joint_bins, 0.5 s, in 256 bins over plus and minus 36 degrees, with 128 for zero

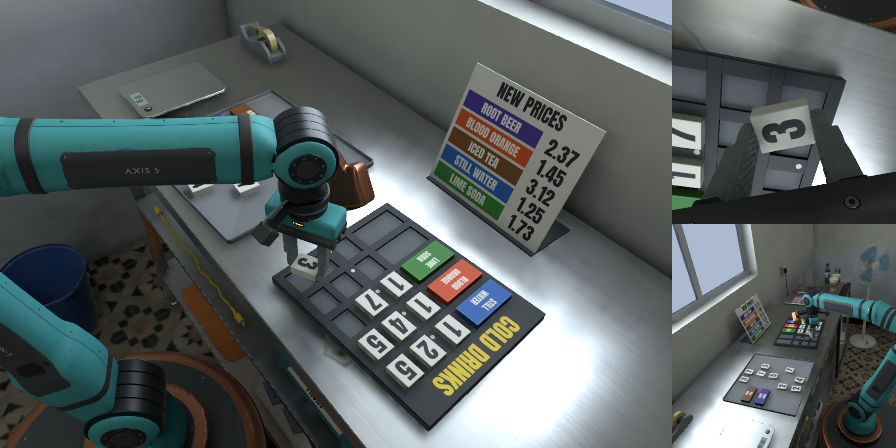R joints 31 -23 118 1 85 -56, 374 -183 76, 0 2 -100, -42 91 1, 43. Camera 32 -649 730, 46 54 -70, 76 -65 0

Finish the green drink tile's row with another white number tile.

157 144 123 128 117 161 76
